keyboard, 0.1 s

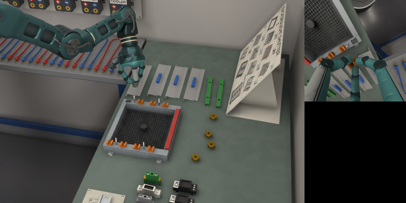R -105 917 1170, 0 100 0, -27 0 96, 10, tips 0 -16 152, 8 4 149, -13 8 152. Base. Camera 1022, -2 66 75, 100 4 0

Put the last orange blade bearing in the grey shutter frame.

> x10
